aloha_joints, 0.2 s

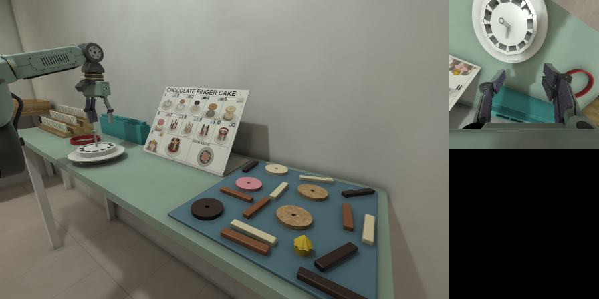R joints -75 104 75 84 77 106 157, 692 286 137, 0 0 -100, -17 98 0, 71. Torso joints 618. Base. Camera 82 -474 295, 89 33 -32, 35 -94 2
[-1.311, 1.809, 1.317, 1.470, 1.349, 1.842, 2.746, 0.59, 0.618, 0.000, 0.000, 0.000]

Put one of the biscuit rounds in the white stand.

[-1.317, 1.813, 1.291, 1.616, 1.304, 1.832, 2.599, 0.72, 0.618, 0.000, 0.000, 0.000]
